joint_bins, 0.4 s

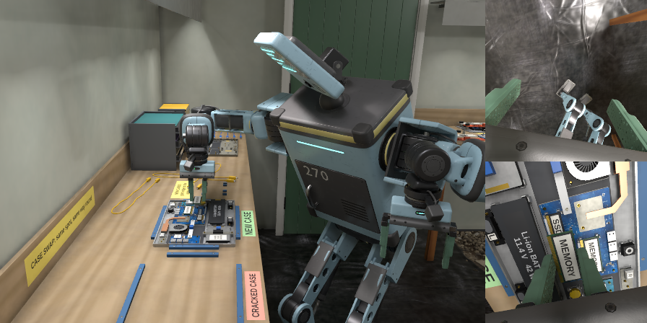R joints 103 80 -74 135 87 -91 6, 361 -340 74, 0 0 -100, 76 -65 0, 29. L joints 137 90 -93 135 -80 100 -106, 334 389 153, 0 0 -100, 47 -88 0, 110. Torso joints 364. Base. Camera 1143 752 591, -64 -71 -28, -75 66 1

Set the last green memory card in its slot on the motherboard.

115 148 122 137 117 145 118 60 128 128 128 128 128 128 128 255 128 128 128 128
